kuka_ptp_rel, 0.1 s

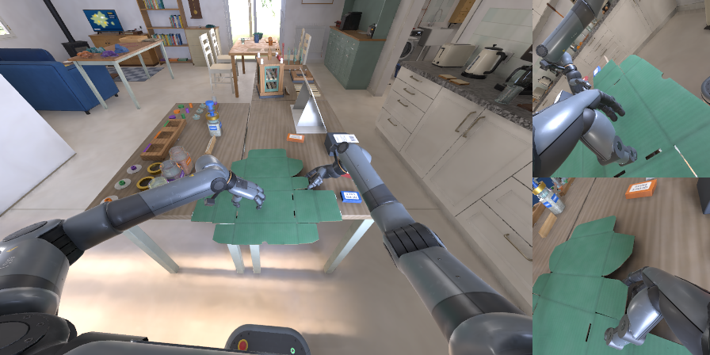R joints 45 23 -16 54 69 -80 33, 662 -136 853, -47 70 -54, 81 9 -58, 46, tips 17 4 122, 27 89 124, 6 44 75, -13 40 67. L joints 37 56 -49 114 76 -56 -34, 525 102 868, 14 4 -99, -10 99 3, 60, tips 17 -8 124, 27 -85 125, 6 -86 124, -16 -86 121. Torso joints 663. Base. Head 4 45. Camera 131 6 1420, 70 5 -71, 7 -100 0

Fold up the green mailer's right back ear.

R: PTP_REL {A1 -0.05, A2 0.01, A3 0.00, A4 0.10, A5 -0.01, A6 -0.01, A7 0.04}
R: GRIP(45.9)
L: PTP_REL {A1 1.76, A2 -2.51, A3 0.31, A4 -5.98, A5 4.34, A6 -2.32, A7 -4.29}
L: GRIP(61.8)
